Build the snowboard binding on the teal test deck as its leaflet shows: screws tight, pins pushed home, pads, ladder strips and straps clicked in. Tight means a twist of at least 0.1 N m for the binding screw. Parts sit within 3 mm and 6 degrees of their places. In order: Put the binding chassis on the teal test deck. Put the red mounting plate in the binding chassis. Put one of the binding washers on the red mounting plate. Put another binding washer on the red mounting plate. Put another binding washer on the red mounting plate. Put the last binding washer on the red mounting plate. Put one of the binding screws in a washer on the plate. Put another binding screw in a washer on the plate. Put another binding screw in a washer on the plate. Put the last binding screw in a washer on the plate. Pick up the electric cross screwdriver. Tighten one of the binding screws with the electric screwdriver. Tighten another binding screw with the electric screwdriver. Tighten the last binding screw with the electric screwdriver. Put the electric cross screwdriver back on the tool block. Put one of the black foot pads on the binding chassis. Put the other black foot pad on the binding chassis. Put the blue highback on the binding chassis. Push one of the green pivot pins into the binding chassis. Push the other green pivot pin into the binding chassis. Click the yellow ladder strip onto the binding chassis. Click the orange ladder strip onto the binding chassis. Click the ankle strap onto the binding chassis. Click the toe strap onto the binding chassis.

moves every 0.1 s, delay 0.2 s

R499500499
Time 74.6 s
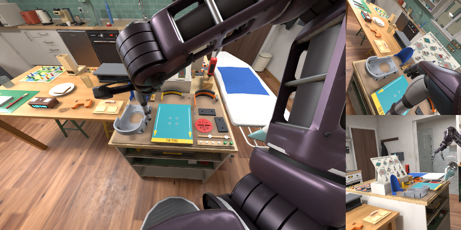C547 R483562316500600500465500593081t513490603i518589604m503590605r489590602l476588586e556497301 E479548

hold
R499502496497501501500
R498505492493503502500
R497507487488506504500e501502502
R495508482484509506500e501503503
R494509477479511508500e502505504
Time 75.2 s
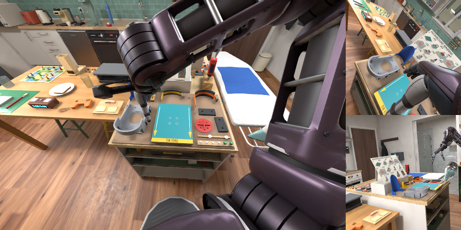C547 R483563314499600495466504594081t513490603i518589604m503590605r489590602l476588586e556497302 E479548

R492509473474514509500e503506506
R490507469470517509500e503508507
R488503467466520510500e503509508
R485498465462525510500e504510509
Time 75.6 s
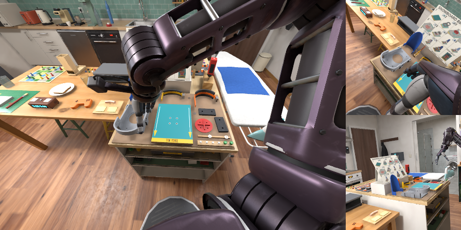C547 R480567304484593467480530593081t513490603i518589604m503590605r489590602l476588586e557499303 E479548

R482492466458529509500e504512509
R480485470455531507500e505513509
R477479476452534506500e506514510
R475474483449537504500e506515511
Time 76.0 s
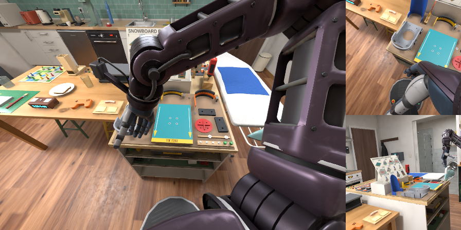C547 R472564287450555433505579561081t513490603i518589604m503590605r489590602l476588586e558504308 E479548

R475472493447539501500e506516511
R476472504445540498500e507517510
R477474514443541495500e507517509
R479478524441541492500e507518509
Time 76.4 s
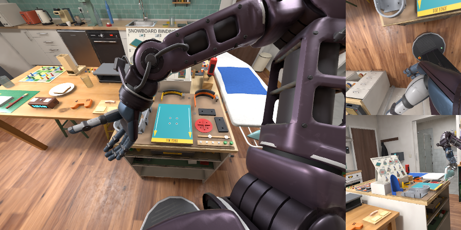C547 R462553281417510445515599494081t513490603i518589604m503590605r489590602l476588586e559508311 E479548

R483486532440540490500e507518509
R488495536441538489500e507517508
R493503537441536488500e507517507
R498511535442534486500
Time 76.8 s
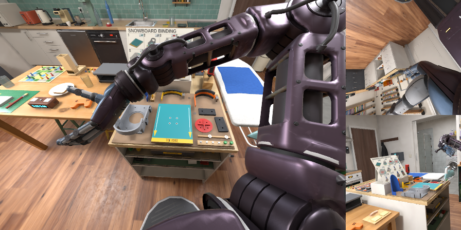C547 R453543293400497504495556418081t513490603i518589604m503590605r489590602l476588586e561515314 E479548

R502518532444532485500
R505523528446531485500
R508527522448529485500
R511528515451525486500e506514504
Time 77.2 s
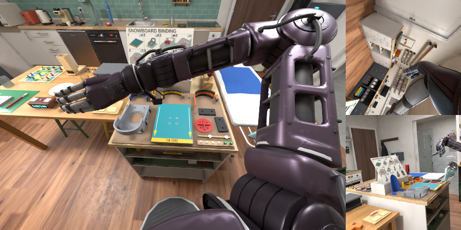C547 R452549309416538539452483414081t513490603i518589604m503590605r489590602l476588586e564521316 E479548

R512527509454523486500e506512503
R511524503459520486500e505511503
R510521499464517488500
R510519497468515489500
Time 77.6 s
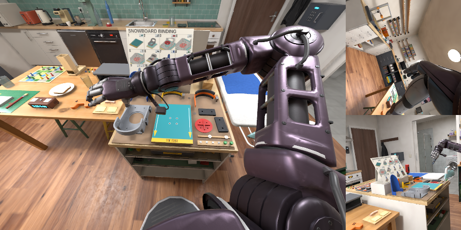C547 R457562317442579522420450467081t513490603i518589604m503590605r489590602l476588586e566527318 E479548

R509515496473512490500
R507511495479510492500
R505508495484507494500
R503505496489505496500
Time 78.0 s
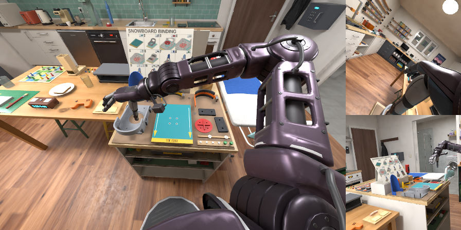C547 R463571315458590491409459510081t513490603i518589604m503590605r489590602l476588586e567530319 E479548

R501502498495502498500
hold
R499500499500500500500
hold
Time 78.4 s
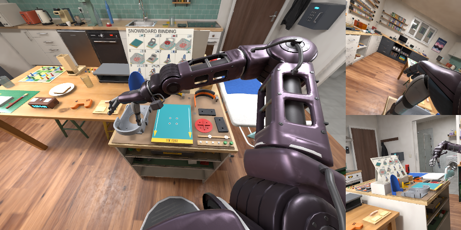C547 R465573314463590478408468524081t513490603i518589604m503590605r489590602l476588586e568531319 E479548

hold
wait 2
R499499497
hold
hold
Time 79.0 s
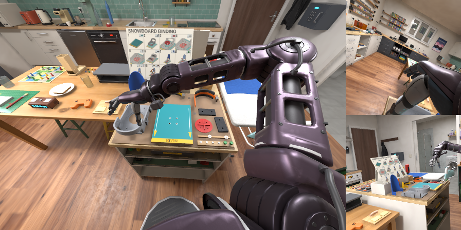C547 R464573314463590478408468524081t513490603i518589604m503590605r489590602l476588586e568531319 E479548

R498500499
hold
Rt500503501i500497501m500496500r500496500l500498501
R497503505501501503500t500512501i500488501m500488500r500488500l500491504
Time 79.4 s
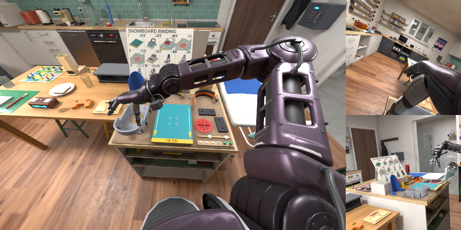C547 R464573313463590478408468524081t513490603i518589604m503590605r489590602l476588586e568531319 E479548

R493507513502501506500m500488500r500488500
R488513524503502510500t500513500i500489500m500488500r500488500
R484519534504502513500t500510500i500490500m500488500r500488500l501491503e496532509
R485524540505502513500t500512500i500488500m500488500r500488500l501488502e497546509
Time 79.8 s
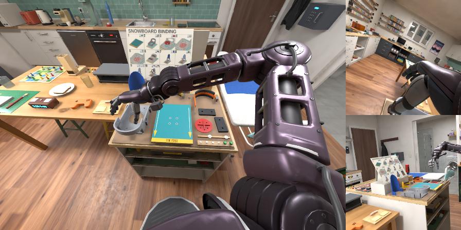C547 R462575317457588480411462524065t513501605i518577606m503579605r490579602l476580589e567533320 E479548

R487527543506502512500t500513500i500489500m500488500r500488500
R493530543507502508500t500503500i500500499m500499500r500496500l500494500
R498533543508501504500t501515497i500494499m500496499r500496500l500495500
R504534541509499500500t500503500i500496500m500497500
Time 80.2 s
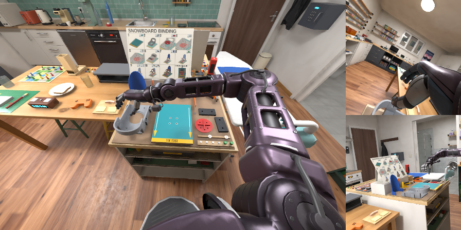C547 R456585335442580488420445523038t513514605i518565606m503564605r490564602l477568592e565551323 E479548

R509534538509498495500t501513497i500491499m500494499l500497500
R514534534509497491500t499497501i500499500m500498500
R517533530509497489500r500499500
R515526523507497489500i500502501
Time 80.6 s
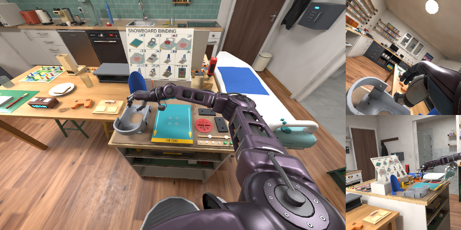C547 R459600353445583497417446515025t513523603i518559605m503561605r490562602l477564592e561573322 E479548

R512518516505497491500
R507509508503498495500t500499500
hold
R500499499501501499500
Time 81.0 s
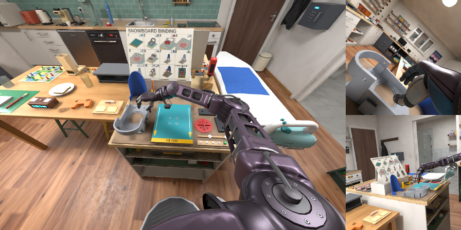C547 R466611362457590502410457506030t512518604i518561605m503561605r490562602l477564592e558576322 E479548

R499499499e501496501
Re500497501
hold
hold
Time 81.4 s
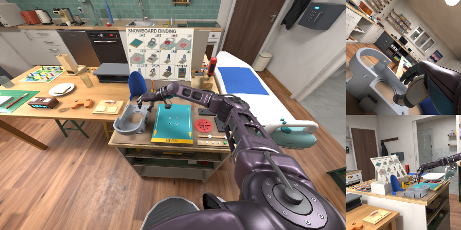C547 R466611363458591503410458506031t512518604i518561606m503561605r490561602l477564592e558576322 E479548

R499505498
R499513498
R498521498
R498526498500501500500
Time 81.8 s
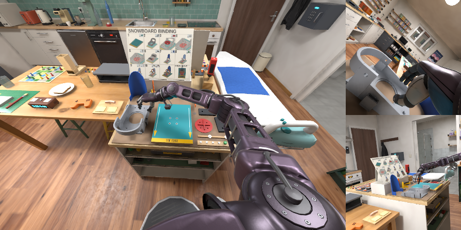C547 R466613363458591503410458506031t512518604i518561606m503561605r490561602l477564592e557576322 E479548

R498525499
R499521499
R499518498
R500516498
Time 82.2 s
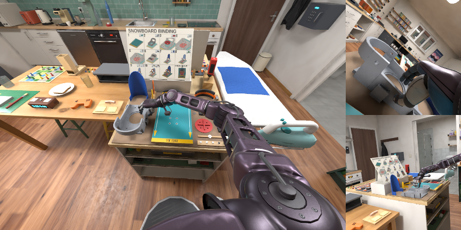C547 R465623363458591503410458507031t512518604i518561606m503561605r490561602l477564592e555582320 E479548

R499510499e498503499
hold
hold
Rt500503500i500496500m500497500r500496500l500496500
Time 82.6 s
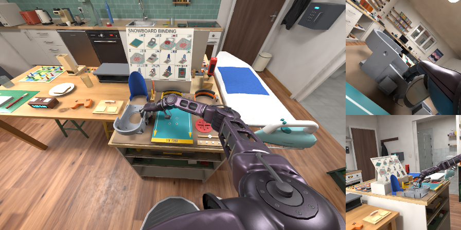C547 R465629362458591503410458507031t512518604i518561606m503561605r490561602l477564592e553586319 E479548

Rt500505500i500494500m500496500r500495500l500495500
Rm500496500r500495500l500495500
Rt500504500i500494500m500496500r500495500l500495500
Rt500504500i500494500m500496500r500495500l500495500
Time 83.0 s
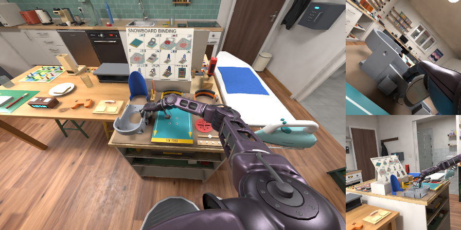C547 R465629362458591503410458507024t512521604i518557606m503558605r490558602l477560592e553585319 E479548

Rt500504500i500494500m500496500r500495500l500495500
Rt500504500i500494499m500496500r500494500l500495500
Rt500504500i500494499m500496500r500494500l500495500
Rt500504500i500495500m500496500r500494500l500495500
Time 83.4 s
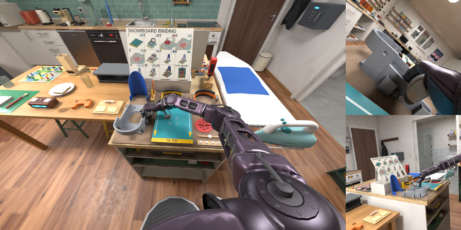C547 R465629362458591503410458507014t512526604i518550606m503554605r490552602l477554592e553585319 E479548

Rt500499500i500496500m500496500r500494500l501500500
R500500499i500501500m500496500r500498500l500501500
Rm500496500r500500499
Rm500496501
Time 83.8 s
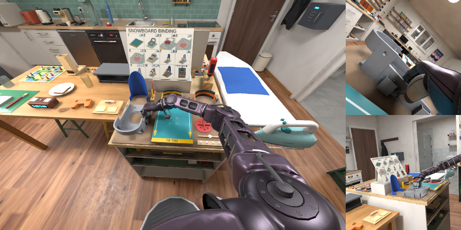C547 R465629362458591503410458507009t512526605i518546606m503549605r489546603l477551592e554585319 E479548

Rm500495500
Rt501506499i500497499m500499499r500498499l500499500
Rt502522492i499489495m500495496r501497499l500498500
Rt505535482i499482491m501492494r501495498
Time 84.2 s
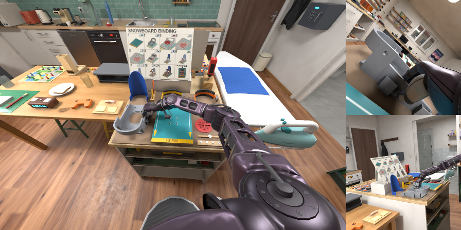C547 R465629362458591503410458507009t512526605i518548605m503546606r489548602l477552592e553585319 E479548

Rt506538477i499479489m501489493r501494497l501497499
Rt505536479l501496499
Rr501493497
Rr501494497
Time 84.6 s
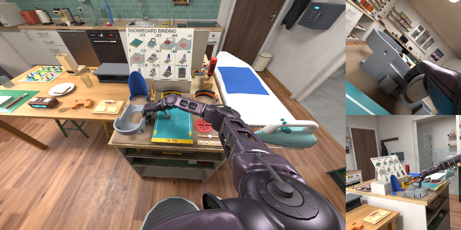C547 R466629362458591503409458507003t513530603i516546604m504546605r490547602l477551592e553585319 E479548

Rt505535479
hold
hold
hold
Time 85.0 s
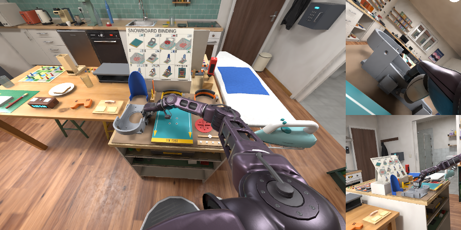C547 R466629362458591503409458507003t513530603i517546605m505546605r490546602l477550592e553585319 E479548

R499498499
R499497499
hold
Ri499478489m499489495r500496498
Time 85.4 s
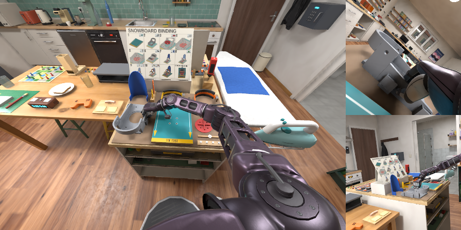C547 R465629362458591503409458507003t513531603i517546605m505546605r490546601l477549592e553585319 E479548

hold
hold
R500493499i498478488m502491495
R500487499
